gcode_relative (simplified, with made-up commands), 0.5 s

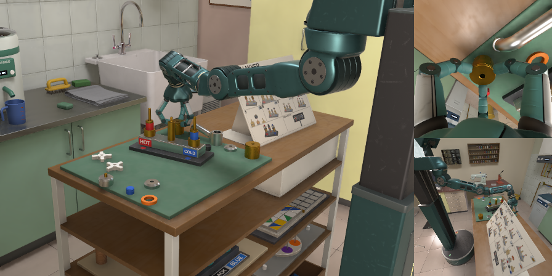R 708 -123 43, 2 -1 -100, -47 88 -2, 40, tips 0 -29 137, 24 14 136, -24 14 135. Base. Camera -417 900 568, 65 -68 -35, -71 -70 4

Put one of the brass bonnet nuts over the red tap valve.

G91 G1 X-3.1 Y9.4 Z40.5 A-0.1 B-0.1 C2.0 S25.5
